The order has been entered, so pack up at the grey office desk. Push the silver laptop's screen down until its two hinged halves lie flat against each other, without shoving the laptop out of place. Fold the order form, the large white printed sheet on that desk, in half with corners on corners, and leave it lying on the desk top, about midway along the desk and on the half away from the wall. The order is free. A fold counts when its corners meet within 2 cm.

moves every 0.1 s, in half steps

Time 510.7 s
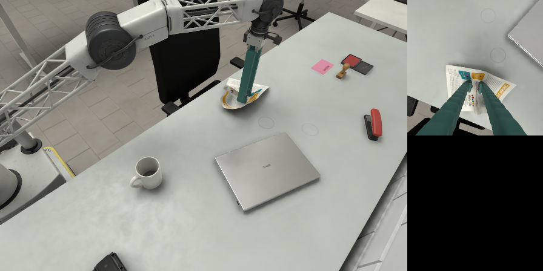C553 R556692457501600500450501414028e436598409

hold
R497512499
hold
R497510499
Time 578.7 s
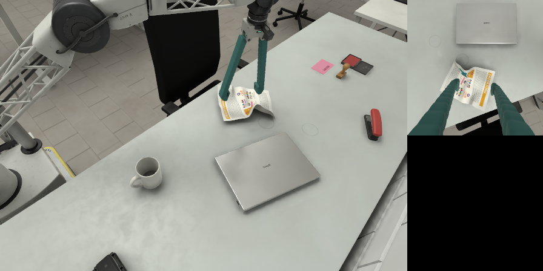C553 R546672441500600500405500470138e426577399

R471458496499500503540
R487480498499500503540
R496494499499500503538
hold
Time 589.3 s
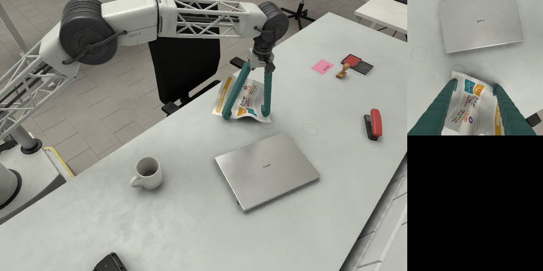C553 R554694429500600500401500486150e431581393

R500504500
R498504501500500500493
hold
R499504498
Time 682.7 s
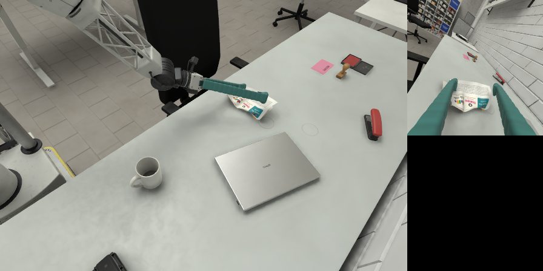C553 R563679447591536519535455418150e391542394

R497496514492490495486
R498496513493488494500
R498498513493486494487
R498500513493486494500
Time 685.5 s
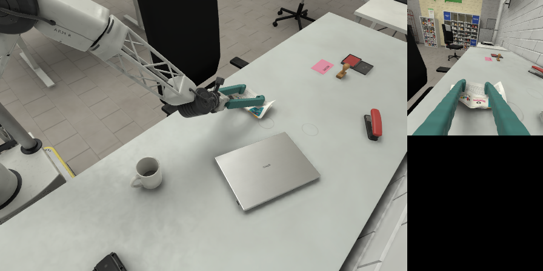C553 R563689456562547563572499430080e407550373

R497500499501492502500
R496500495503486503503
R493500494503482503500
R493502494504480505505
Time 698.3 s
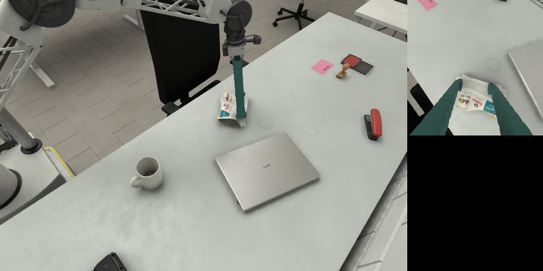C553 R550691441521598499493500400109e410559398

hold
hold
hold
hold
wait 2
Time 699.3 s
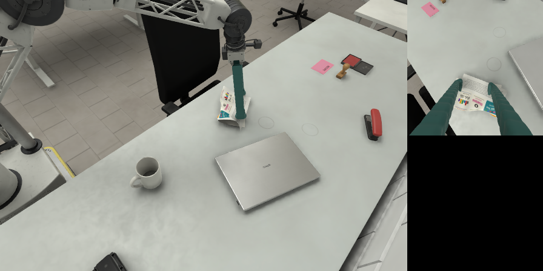C553 R549690441522597508493510401109e408555392

R495484498525496497500
R496486495525494499497
R492484496524488502496
R492488495522482503500
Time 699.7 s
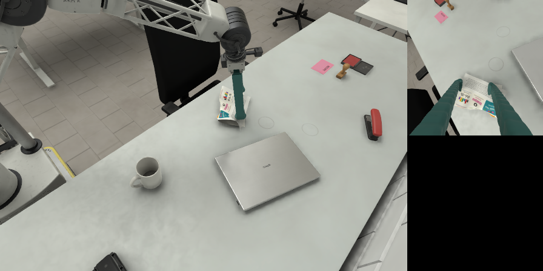C553 R548687440522594527500528404109e406551382

R487488494520478503500
R487488494521476505500
R487490494521476505500
R490492495519476506500
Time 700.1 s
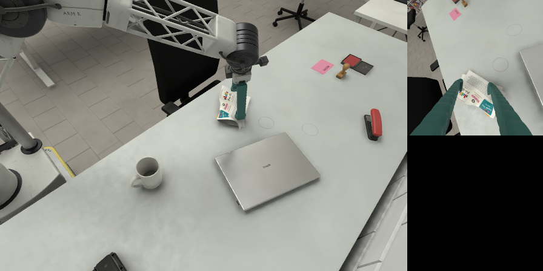C553 R545685439514589543514541410105e409552374

R494492496514484503500
hold
R497498499503498501503
hold
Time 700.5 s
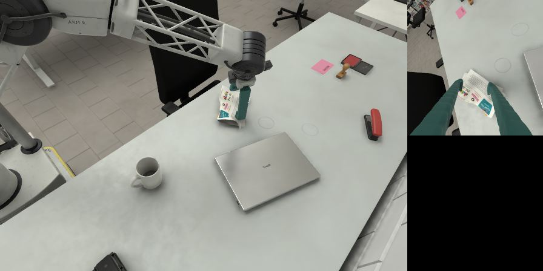C553 R545684439510588547519545413105e412554371

hold
R500498500
hold
hold
hold
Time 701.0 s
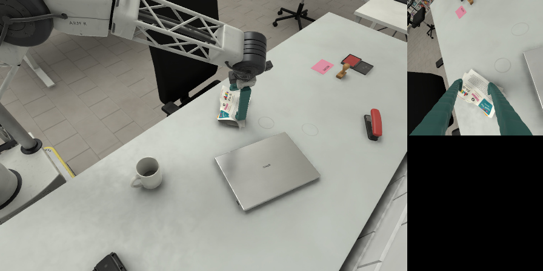C553 R545684439510588547519545413108e413555371

R494498500499492503500
R489498500499484503505
R492500501498480505500
R490500502498478505509
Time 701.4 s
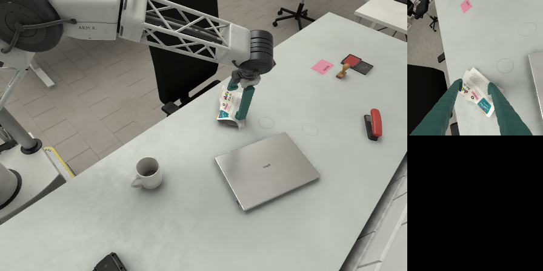C553 R543684439503589546527544414110e416558371

R490500502498480505500
R487500500498480505506
R487498500498480505500
R489502500497480503500
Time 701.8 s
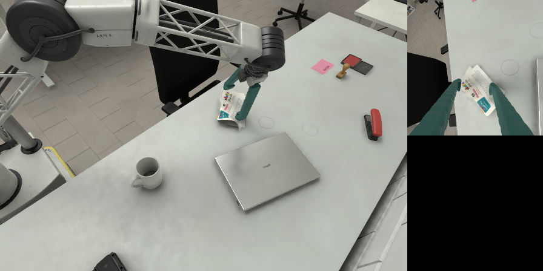C553 R541684439494590544538543418120e422565373

R491504499492484503500
R492506501487486500500
R492508501485486499500
R491508499484488497500
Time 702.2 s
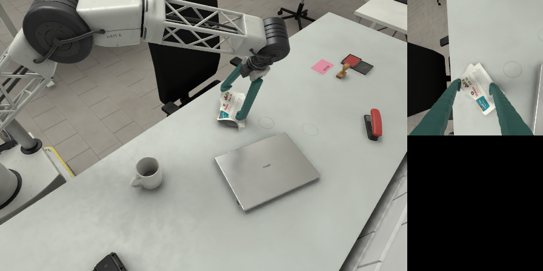C553 R539686439490593535546536419120e425569377

R494510500486492497500
R498508501485496495497
R500510500483498495500
R498510501483498494496
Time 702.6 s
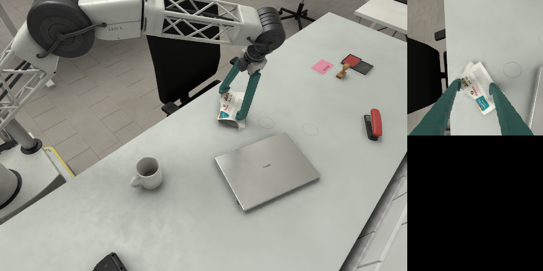C553 R539688439491596525550526417120e424569383

R497510499483498494500
R497508499485498493500
R498510501483498494500
R499510498483498495500
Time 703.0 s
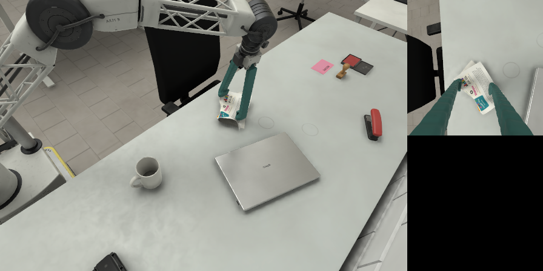C553 R539690439495599514552514416116e421568389

R498510501485498495500
R500510500485500495500
R500508500485500493500
R498512501485500495500
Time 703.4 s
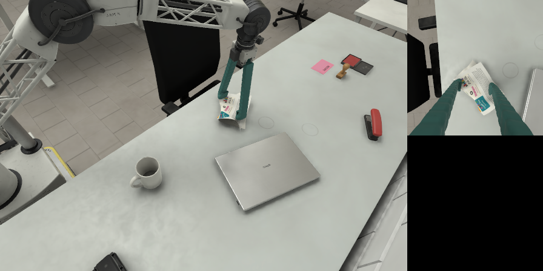C553 R539692439499600504553504415116e419568394

R498506501490500497500
hold
hold
hold
R499502498497500497500
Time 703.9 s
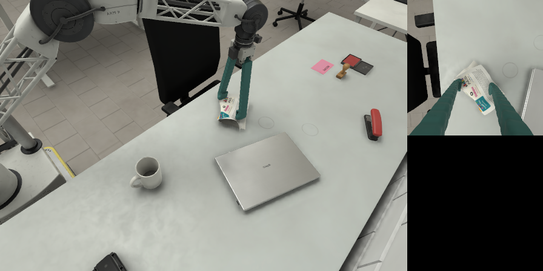C553 R539692439499600501553501415116e419568396

R500500500492500495500
R500500500489500493500
R500502500492500495500
R499502498494500496500
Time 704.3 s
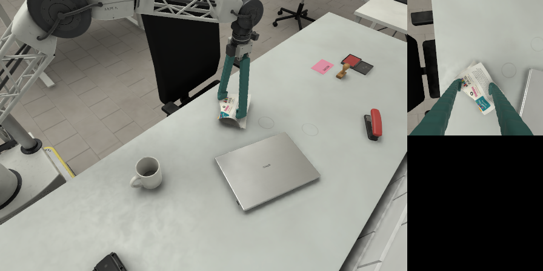C553 R539692439503600496553496415116e417567399

hold
hold
hold
R500506500
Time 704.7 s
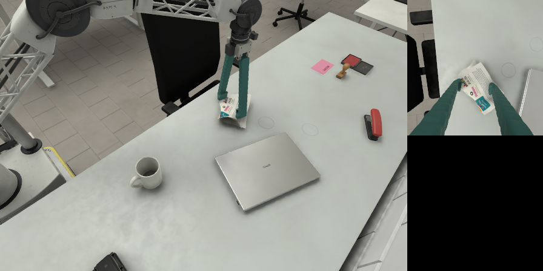C553 R539692439503600496553495415116e416566399

R499508498
R499508498
R499508498
R500508500
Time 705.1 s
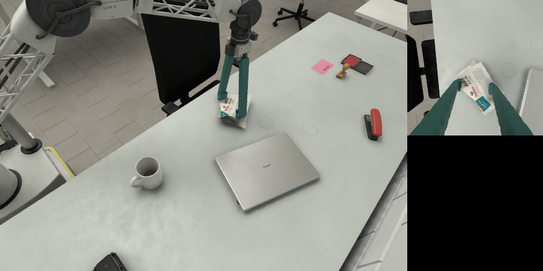C553 R539692439503600496553495415116e416566399

R499510498
hold
hold
R499510498
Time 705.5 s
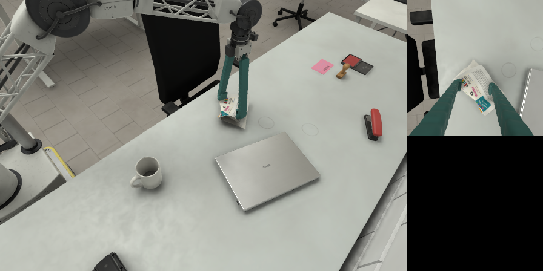C553 R539692439503600496553495415116e416566399

hold
R499512498
hold
hold
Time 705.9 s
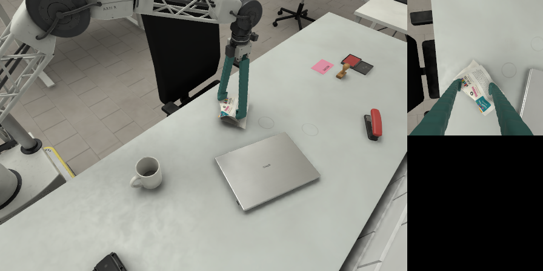C553 R539693439503600497553496415116e417566399

hold
hold
hold
hold
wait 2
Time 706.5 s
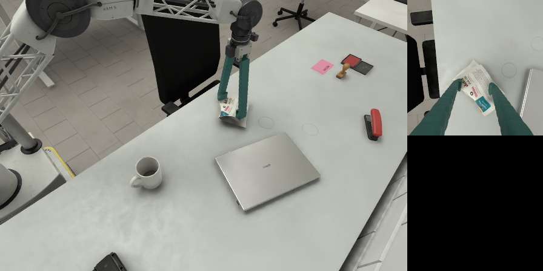C553 R539693439503600497553496415116e417566399

R499504498501500504500
R497500499510500509500
R499494498514502510500
R500490500515502505497
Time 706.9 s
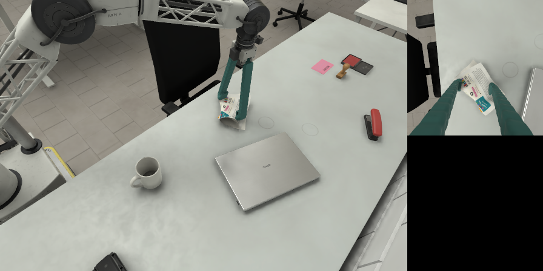C553 R539692439498600504552505415116e420569395

R502490499515504505496
R501488497515504505508
R502490499517504505500
R502488499517504505497
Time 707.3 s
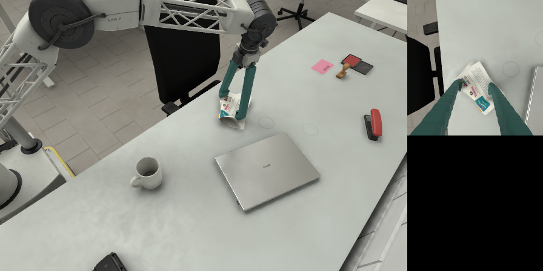C553 R539690439495599513550513414112e421568390

R504488499517504506500
R506490498519504506500
R506488498519506506500
R503484497519506506500
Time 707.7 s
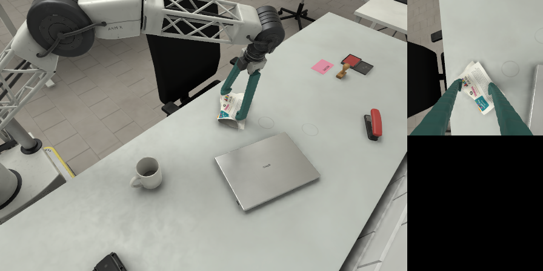C553 R540687439492596526545527415111e424569383

R504488499520506508500
R503488497519508506503
hold
R499494498506502500500
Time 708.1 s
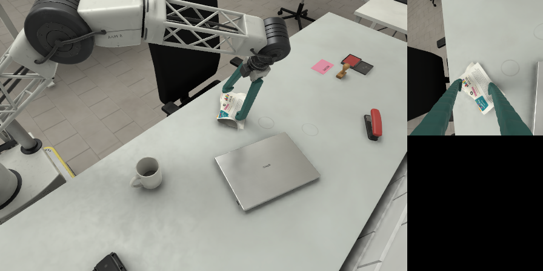C553 R541686438490593536541536416111e425570377

R500498500503500501500
hold
hold
hold
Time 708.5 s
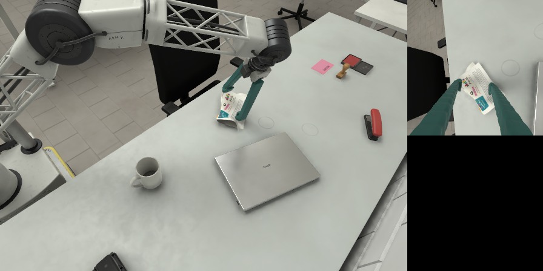C553 R541686438490592537541538417114e426570377

hold
hold
hold
R501502504496504499503
R503504508489508500507
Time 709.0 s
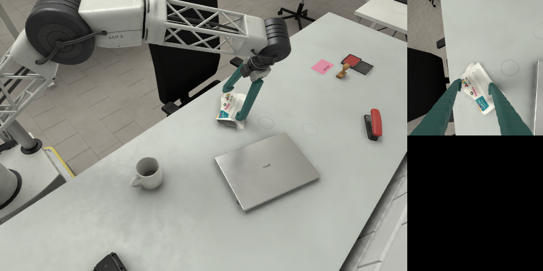C553 R541686439491593535539536415114e426570377

R502504512485512501500
R503502509485512501511
R505502509487510500500
R505504509487510500500
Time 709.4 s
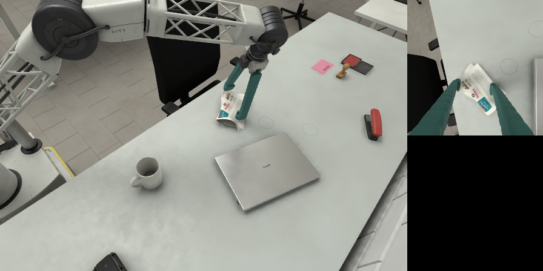C553 R542687441492596528533529410125e425571383

R502510506485506499500
R499512503483502495496
R498510501483500494500
R499510498480500492495
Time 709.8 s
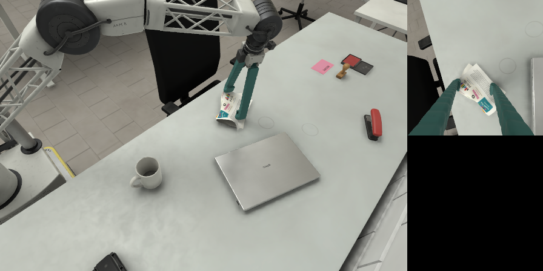C553 R542689441495599516531517406125e424572389

R500512500480500492500
R500512500478500493500
R499510498478500493500
R500512500476500492500
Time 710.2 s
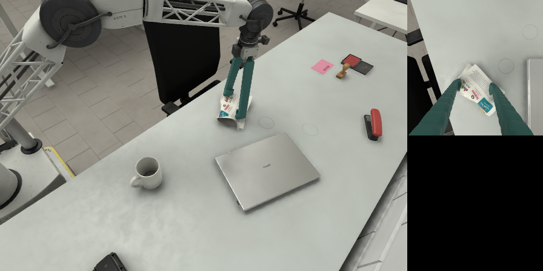C553 R542691441499600503531504405120e422572397

R500506500483500494500
R499502503
hold
hold
hold
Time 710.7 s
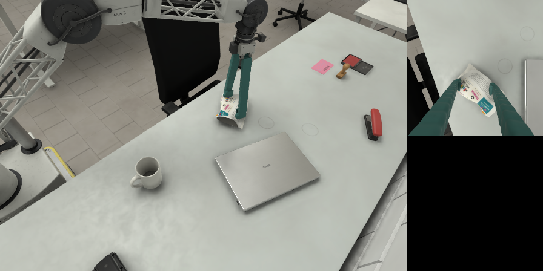C553 R542692441502600496531496405120e421572401

hold
hold
R499502498
R499506498
R500510500
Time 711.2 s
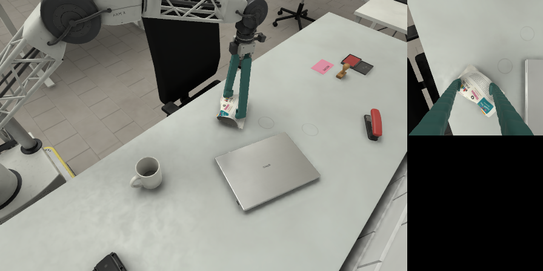C553 R542692441502600496531496405120e421572401

R500510500
hold
R499510498
hold
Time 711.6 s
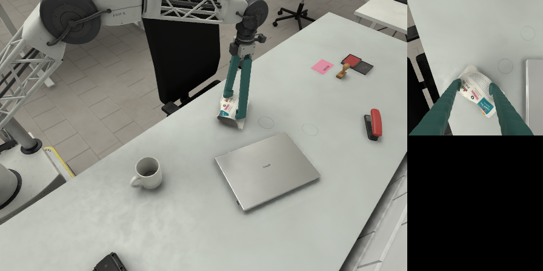C553 R542693441501600497531497405120e421572400

R500512500
hold
R499510498
hold
R499512498
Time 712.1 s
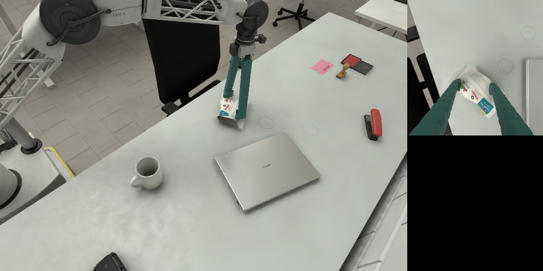C553 R542693441501600498531498405120e421571400

hold
hold
R500512500
hold
R500506500501502502500
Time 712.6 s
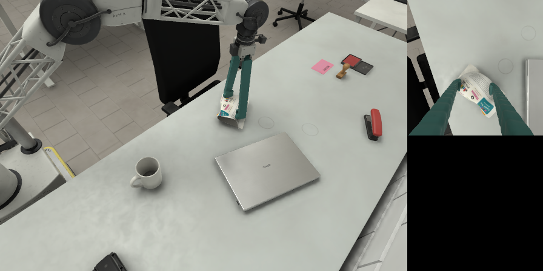C553 R542693442501600499531498405120e421572400

R497498499508502505494
R499492496515500507500
R498486494517496506490
R499486492519496506500
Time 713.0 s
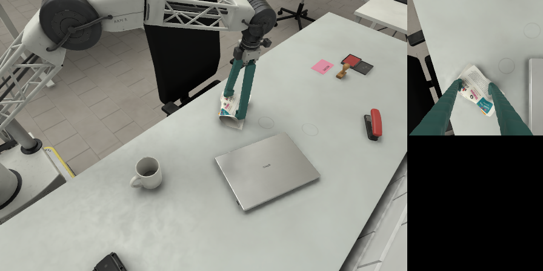C553 R542691441497600509532509406110e423572394

R499486492520494508493
R498486490521494510500
R498488490521494510496
R499484492522494509500
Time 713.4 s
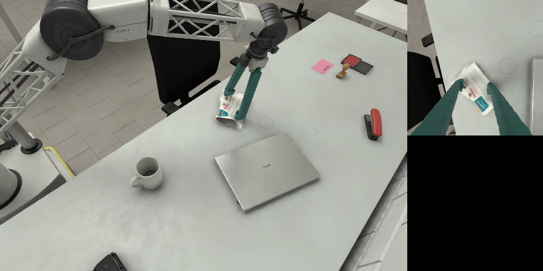C553 R542689439491597522535524410102e427574386

R499486492522494509500
R500492494517494506500
hold
R500498500
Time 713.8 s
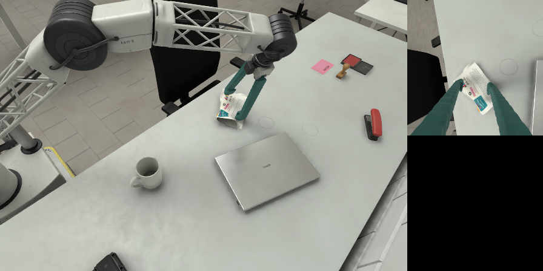C553 R542687438487594531537534413102e430576380

hold
R499500498
hold
hold
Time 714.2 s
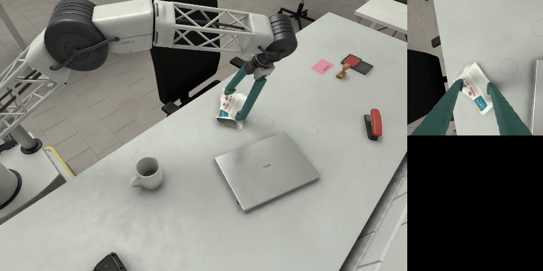C553 R542687438486594531537534413102e430577380

R497500499
hold
hold
hold
R503500497503506501494
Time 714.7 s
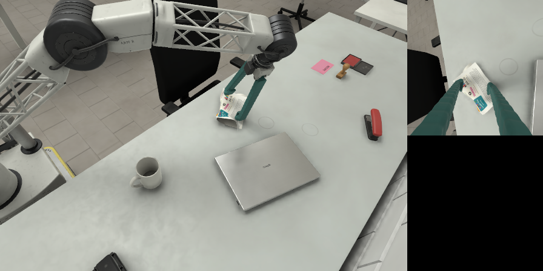C553 R542687438486594531537534413102e430576380

R507500495503510501487
R508500493503510501500
R507498495504510501481
R508500493504512501500
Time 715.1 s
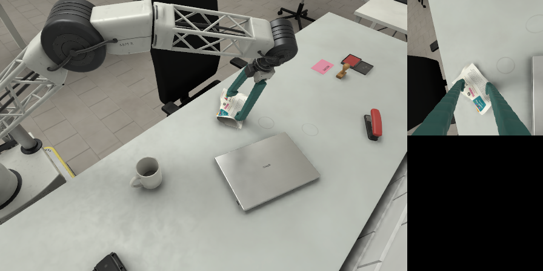C553 R543687437488593534529536412085e430576378

R508498493504514501487
R507500495504514501500
R506498493504514501493
R506498493504516501500
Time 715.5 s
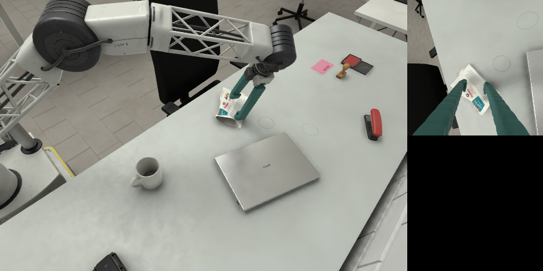C553 R545688436491592538521539410072e429573375

R508500493502516499492
R508502493493516498500
R507508495484514497492
R504508499478514497500
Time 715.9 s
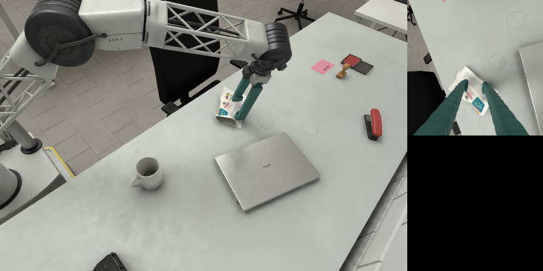C553 R546689434495594533510534406058e426570376

R506510498473516497494
R506510498471516498500
R505508496471516498500
R502502499471510498500
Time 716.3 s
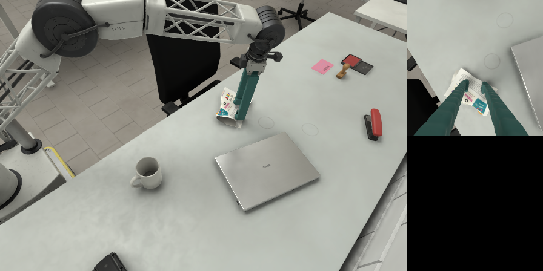C553 R547691434499599515500515401053e425571385

R501496502471504498500
R501492502472500500500
R500492500472500500500
R499490498472500500500
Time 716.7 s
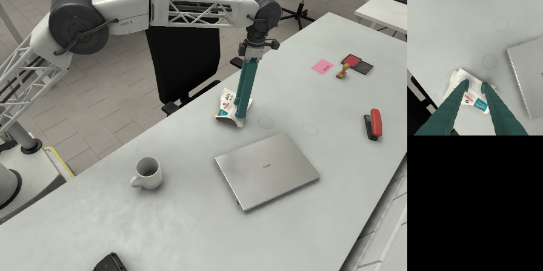C553 R548689434500600497499497400053e426576395

R498490501472500500500
R498492501471504502500
R497490503468508501500
R497490503467510502500
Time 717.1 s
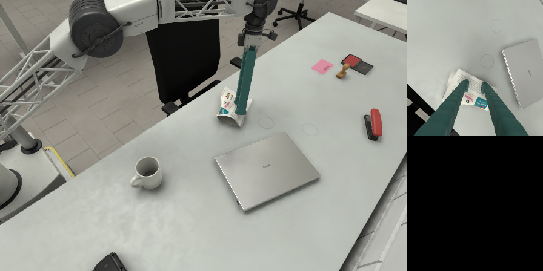C553 R547687434499597477495477403053e429586407

R494488502467510502504
R496494501474508503500
R496494499480506503500
R499496498484506502500
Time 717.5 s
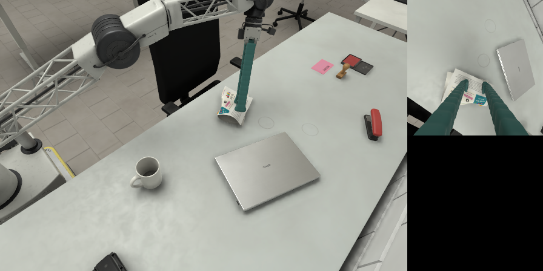C553 R547685435496593463490463408057e435604419

R498496501484506502500
R493500498486504503500e544648546
hold
Re514552514
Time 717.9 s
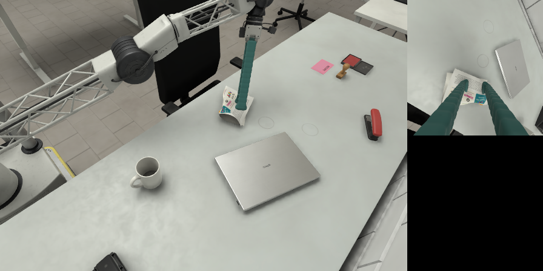C553 R548685436495590457489457411057e442625426

R486498490
hold
hold
hold
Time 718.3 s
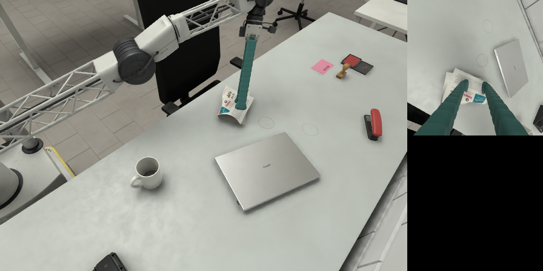C553 R547684435494590456489456411057e442626426

hold
hold
hold
hold
